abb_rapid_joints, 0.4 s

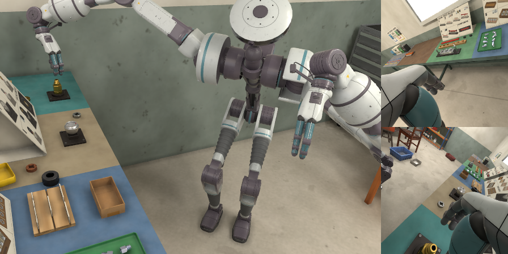R joints 36 123 -68 59 11 89 50, 299 -923 952, 0 0 -100, 60 80 0, 67, tips 21 14 153, 34 101 155, 9 101 155. L joints 104 52 -28 129 68 -115 53, 619 256 1081, 0 0 -100, -100 0 0, 119, tips 21 14 152, 30 -130 154, 6 -130 154. Torso joints 280. Base. Camera 1646 207 1675, -82 -25 -52, -34 94 8
T_ROB_R: MoveAbsJ [35.7,122.8,-68.1,59.3,10.6,89.2,50.5], vmax, fine, tool0;
T_ROB_R: g_MoveTo 66.7;
T_ROB_R: Set_thumb [20.7,14.0,153.3];
T_ROB_R: Set_index [33.7,101.1,154.8];
T_ROB_R: Set_middle [8.7,101.0,154.5];
T_ROB_L: MoveAbsJ [103.6,52.4,-28.4,128.9,68.5,-115.2,53.0], vmax, fine, tool0;
T_ROB_L: g_MoveTo 119.0;
T_ROB_L: Set_thumb [21.4,13.5,151.9];
T_ROB_L: Set_index [29.9,-129.6,153.6];
T_ROB_L: Set_middle [5.8,-130.1,154.5];
Set_torso [280.2];
Set_base [0.0,0.0,0.0];

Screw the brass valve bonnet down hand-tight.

T_ROB_R: MoveAbsJ [35.8,124.3,-67.5,57.8,10.8,92.1,51.9], vmax, fine, tool0;
T_ROB_R: g_MoveTo 100.6;
T_ROB_R: Set_thumb [21.3,-4.1,153.3];
T_ROB_R: Set_index [33.7,118.9,154.9];
T_ROB_R: Set_middle [8.8,118.9,154.7];
Set_base [0.0,0.1,0.0];
